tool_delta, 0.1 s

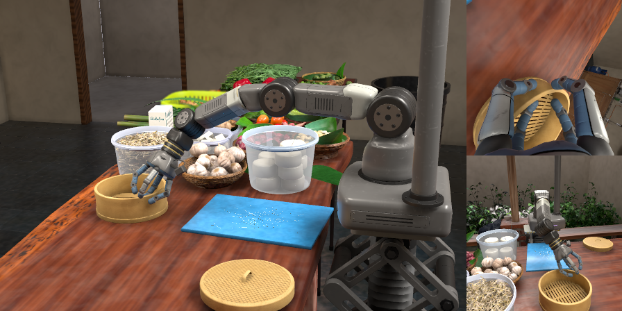R -253 652 1627, -55 75 -37, -83 -46 32, 35, tips 0 -24 122, 24 0 122, 0 24 122, -23 0 121. Camera 726, -1 32 95, 100 2 0

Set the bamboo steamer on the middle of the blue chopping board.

R494494509500500500506t500497501i504500501m500503501r496500502
